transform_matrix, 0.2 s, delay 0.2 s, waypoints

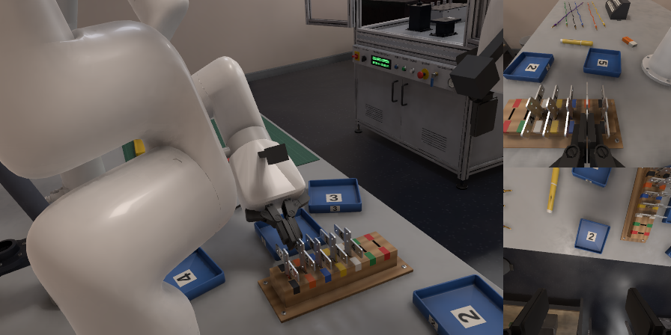R 465 -398 255, 0 0 -100, 0 100 0, 89. L 303 -175 79, -10 -83 -55, -99 12 0, 1. Camera 54 -624 447, 37 82 -44, 88 -46 -12
right matrix: -1.000 0.001 0.000 0.465 0.001 1.000 0.000 -0.398 0.000 0.000 -1.000 0.255; gripper: 0.089
left matrix: -0.066 -0.993 -0.101 0.303 -0.542 0.121 -0.832 -0.175 0.838 0.000 -0.546 0.079; gripper: 0.001

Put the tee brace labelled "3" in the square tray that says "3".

left matrix: -0.066 -0.993 -0.102 0.312 -0.543 0.122 -0.831 -0.157 0.837 0.001 -0.547 0.139; gripper: 0.000
